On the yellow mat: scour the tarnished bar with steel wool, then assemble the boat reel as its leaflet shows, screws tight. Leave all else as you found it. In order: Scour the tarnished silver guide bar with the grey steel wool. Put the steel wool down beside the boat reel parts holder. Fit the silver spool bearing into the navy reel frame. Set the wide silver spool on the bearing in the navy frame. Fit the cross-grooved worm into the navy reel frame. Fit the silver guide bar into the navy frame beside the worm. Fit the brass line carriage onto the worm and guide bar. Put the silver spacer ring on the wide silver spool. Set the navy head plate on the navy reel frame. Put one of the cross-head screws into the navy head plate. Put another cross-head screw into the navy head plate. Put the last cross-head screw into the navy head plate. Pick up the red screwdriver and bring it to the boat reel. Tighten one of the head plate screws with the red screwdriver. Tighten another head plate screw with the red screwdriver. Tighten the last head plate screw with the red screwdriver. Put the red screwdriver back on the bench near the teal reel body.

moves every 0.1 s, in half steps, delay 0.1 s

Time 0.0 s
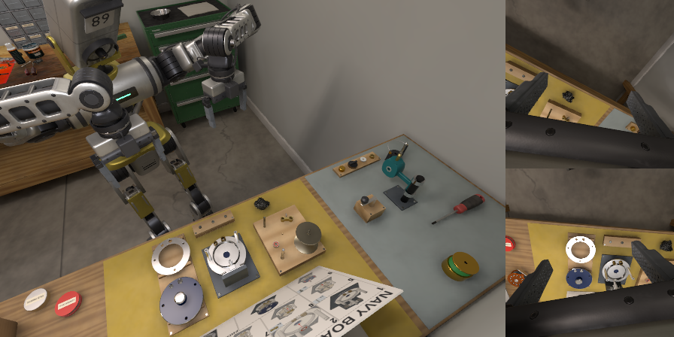C548 R427610344500600500572500569110e359559321 L476613400500600500572500569110e490570470

hold
B501500503
B505500512
B510500525
B516501538
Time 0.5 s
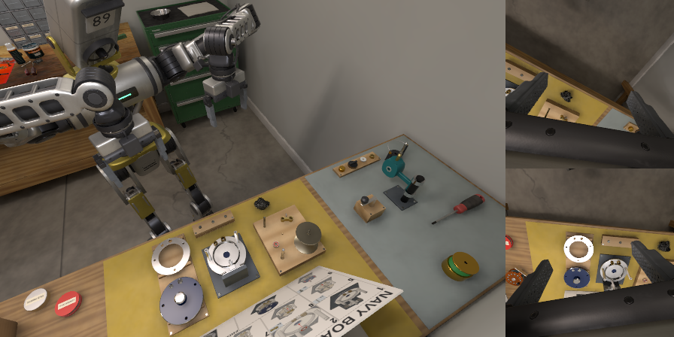C548 R430610344500600500571500571110e361559321 L478613401500600500571500571110e490570471

R504500500 B520501550
L502500502 B524501559
B527501567
B530502572
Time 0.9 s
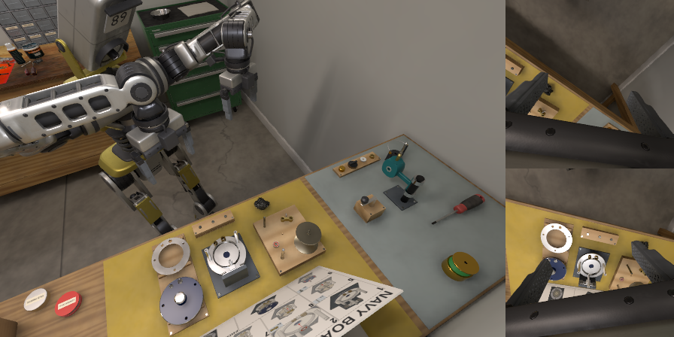C548 R449610348500600500559500581110e382559314 L488613412500600500559500581110e489570481

B531502576
L502502502 B531502578
R500500502 B531502577
B530503574
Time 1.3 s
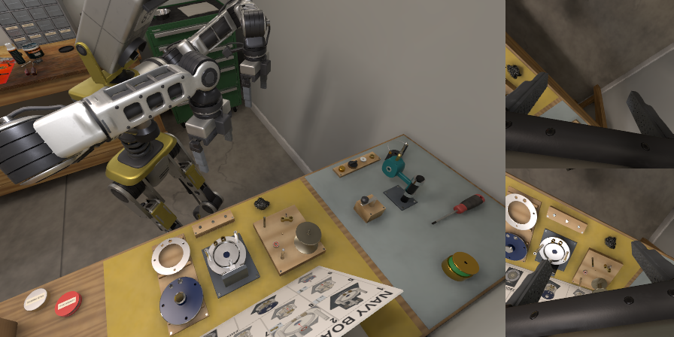C548 R476610358500600500539500592110e417559311 L499613429500600500539500592110e485570497

B528502569
B525502563
B522501554
L498498498 B518501543
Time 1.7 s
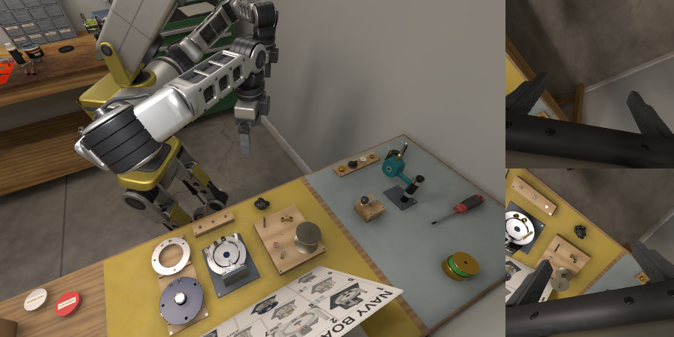C548 R497610373500600500520500598110e450559315 L505613447500600500520500598110e478570511

R500500498 B513500531
R498500498 B507500518
hold
R496500498 L500500498 B500500494
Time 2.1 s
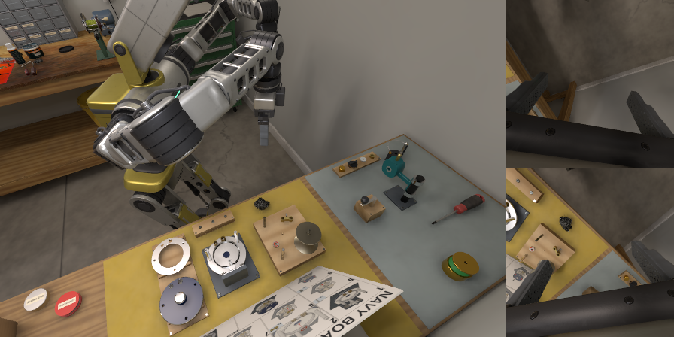C548 R505610379500600500512500599110e465559319 L507613454500600500512500599110e474570517

L500500498 B501500482
B503500470
R502500498 B504500460
L500500498 B504500450
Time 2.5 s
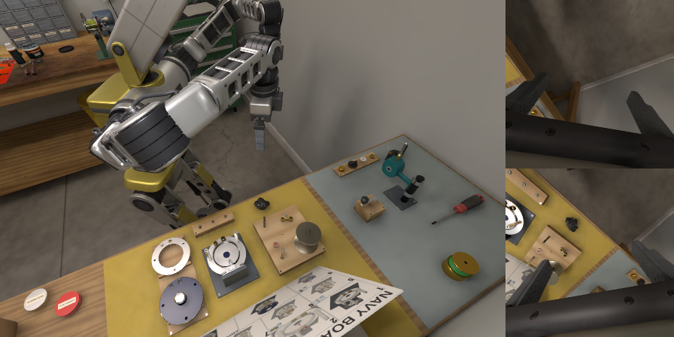C548 R503610373500600500519500598110e461559316 L510613447500600500518500598110e479570513

L500500498 B504500441
R498500498 B505499434
L500500498 B506499428
B506500424
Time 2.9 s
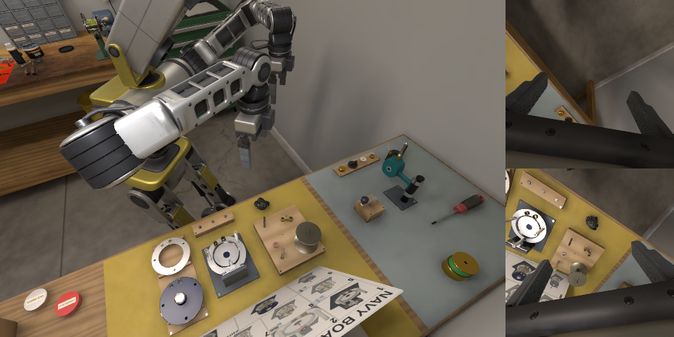C548 R496610356500600500536500593110e446559308 L517613428500600500536500593110e497570500

B506500421
B506500420
B506499420
B506499422
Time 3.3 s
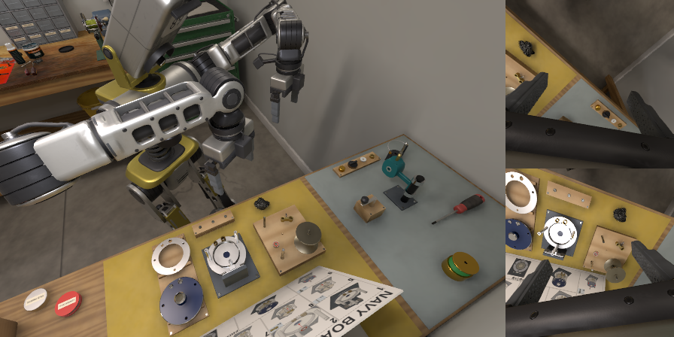C548 R483610337500600500557500582110e424559301 L520613401500600500557500582110e517570476

L500500500 B506499426
B505500431
B504500438
B504500446
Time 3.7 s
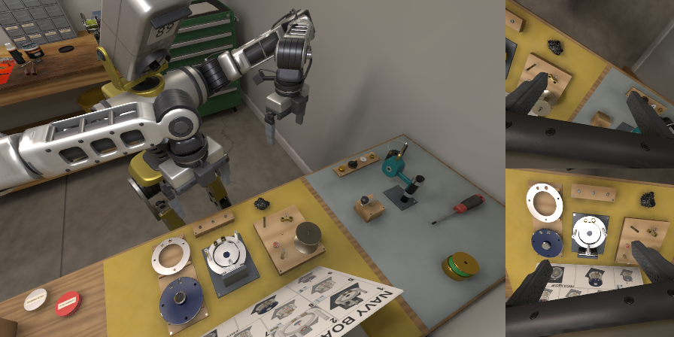C548 R468610322500600500573500568110e401559300 L517613377500600500573500568110e531570450

B504500456
B503500466
R502500500 L502500502 B501500477
B500500488
